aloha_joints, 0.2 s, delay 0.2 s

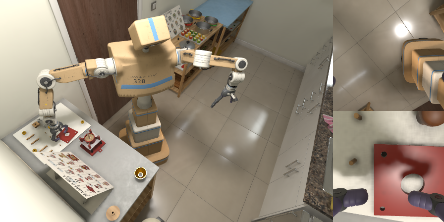R joints -3 93 -66 82 -22 10 -47, 104 -651 43, 0 0 -100, -70 71 0, 43, tips 0 -30 130, 0 29 131. L joints 126 -12 104 91 84 34 -76, 385 415 402, 0 0 -100, 0 -100 0, 126, tips 0 75 146, 0 -74 147. Torso joints 642. Base. Camera 953 -289 1305, -54 29 -79, 34 93 10
[2.192, -0.218, 1.822, 1.590, 1.461, 0.599, -1.328, 1.00, 0.000, 0.075, 0.146, 0.000, -0.074, 0.147, -0.049, 1.624, -1.144, 1.433, -0.378, 0.183, -0.822, 0.34, 0.000, -0.030, 0.130, 0.000, 0.029, 0.131, 0.642, 0.000, 0.000, 0.000]

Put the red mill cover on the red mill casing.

[2.192, -0.219, 1.822, 1.590, 1.461, 0.599, -1.328, 1.00, 0.000, 0.075, 0.146, 0.000, -0.074, 0.147, -0.049, 1.624, -1.144, 1.428, -0.377, 0.185, -0.823, 0.34, 0.000, -0.030, 0.130, 0.000, 0.029, 0.131, 0.642, 0.000, 0.000, 0.000]
